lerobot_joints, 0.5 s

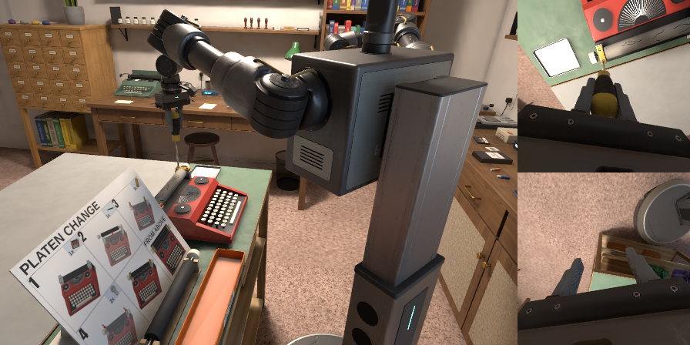R joints 115 48 -120 112 -73 11 82, 481 -356 1045, 0 0 -100, -94 35 0, 70. L joints 108 10 -124 56 -75 31 -33, 662 216 1075, 0 1 -100, -21 98 1, 29. Torso joints 805. Base. Camera -442 701 1472, 71 -55 -44, -61 -80 2
{"right_j1.pos": 114.5, "right_j2.pos": 48.1, "right_j3.pos": -120.2, "right_j4.pos": 112.2, "right_j5.pos": -73.2, "right_j6.pos": 10.8, "right_j7.pos": 81.7, "right_grip.pos": 63, "left_j1.pos": 107.6, "left_j2.pos": 10.0, "left_j3.pos": -123.8, "left_j4.pos": 55.6, "left_j5.pos": -74.6, "left_j6.pos": 31.2, "left_j7.pos": -33.1, "left_grip.pos": 26, "t1.pos": 804.6, "forward.pos": 0.0, "left.pos": 0.0, "turn_left.pos": 0.0}

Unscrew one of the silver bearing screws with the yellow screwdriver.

{"right_j1.pos": 114.5, "right_j2.pos": 48.0, "right_j3.pos": -120.2, "right_j4.pos": 112.0, "right_j5.pos": -73.2, "right_j6.pos": 10.9, "right_j7.pos": 81.6, "right_grip.pos": 63, "left_j1.pos": 107.5, "left_j2.pos": 10.6, "left_j3.pos": -123.4, "left_j4.pos": 56.0, "left_j5.pos": -74.3, "left_j6.pos": 31.0, "left_j7.pos": 34.8, "left_grip.pos": 0, "t1.pos": 803.9, "forward.pos": 0.0, "left.pos": 0.0, "turn_left.pos": 0.0}
